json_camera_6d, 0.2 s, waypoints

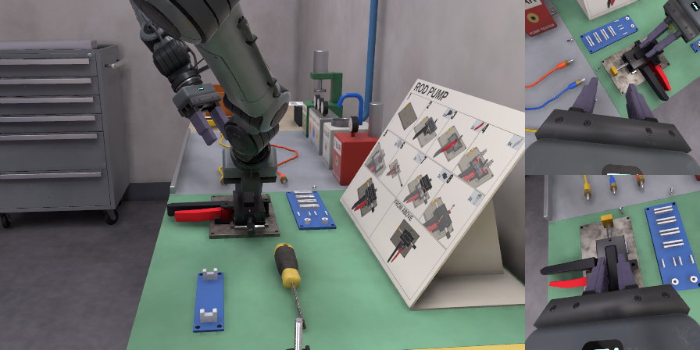R -29 32 973, -5 51 86, 100 -3 8, 21. L -96 -88 1101, 53 84 -12, -58 25 -77, 52. Base. Camera 388, 0 -95 -31
{"right": {"position": [-0.029, 0.032, 0.973], "rotation": [-0.067, -0.858, 0.509, 0.996, -0.030, 0.080], "gripper": 0.021}, "left": {"position": [-0.096, -0.088, 1.101], "rotation": [0.622, -0.477, -0.621, -0.579, 0.254, -0.775], "gripper": 0.052}, "base": [0.000, 0.000, 0.000]}

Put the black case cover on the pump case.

{"right": {"position": [-0.029, 0.034, 0.973], "rotation": [-0.071, -0.856, 0.511, 0.996, -0.035, 0.079], "gripper": 0.000}, "left": {"position": [-0.097, -0.088, 1.101], "rotation": [0.623, -0.476, -0.621, -0.579, 0.253, -0.775], "gripper": 0.052}, "base": [0.000, 0.000, 0.000]}
